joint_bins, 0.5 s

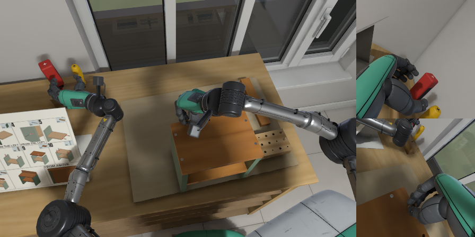R joints 92 13 -69 98 67 -81 37, 451 124 253, -1 0 -100, 71 70 0, 1, tips 15 38 124, 24 51 125, 6 55 125, -10 41 65, -22 39 58. L joints 54 54 -49 85 -17 -83 162, 645 521 228, 89 40 -21, 38 -92 -13, 52, tips 15 -13 124, 21 -80 125, 4 -81 125, -13 -81 121, -27 -82 109. Torso joints 278. Base. Camera 98 175 880, 50 -3 -87, -6 -100 1

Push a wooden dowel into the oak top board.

128 128 128 128 128 128 128 1 128 128 128 128 128 128 128 128 128 128 128 128 128 128 128 128 128 128 128 128 128 128 138 128 128 128 128 128 128 128 128 128 128 128 128 128 128 128 128 128 128 128
